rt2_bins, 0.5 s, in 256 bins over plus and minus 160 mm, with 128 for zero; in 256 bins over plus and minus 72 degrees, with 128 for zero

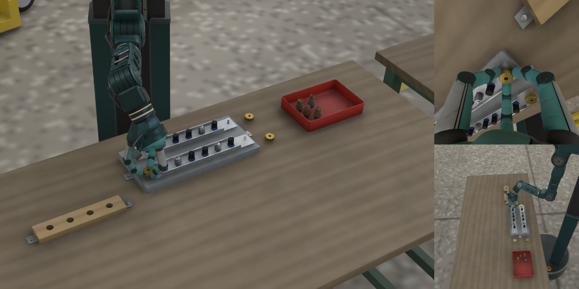R 408 45 43, 0 0 -100, -72 -69 0, 24, tips 0 -21 152, 18 10 152, -17 10 153. Base. Camera 1784 60 1229, -77 9 -63, 8 100 4

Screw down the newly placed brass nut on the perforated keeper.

0 128 129 128 129 128 205 221 128 129 128 126 127 129 131 126 128 128 128 128
